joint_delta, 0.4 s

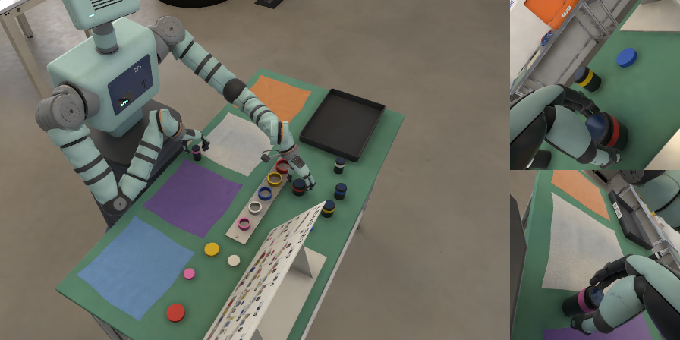R joints 36 16 -64 131 51 -113 74, 268 60 50, 0 0 -100, 64 77 0, 46, tips 13 10 105, 18 69 106, 4 69 105. L joints 57 18 -29 63 44 -79 50, 660 108 40, 0 0 -100, -99 11 0, 55, tips 13 -6 105, 18 -72 105, 4 -75 105. Torso joints 255. Base. Camera 961 -699 1103, -33 56 -76, 86 50 0

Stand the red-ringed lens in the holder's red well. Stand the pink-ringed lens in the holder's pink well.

R500501500500500501500501t500499500i500500500m500500500 L498499498497496506499506t500504499i500497500m500499500
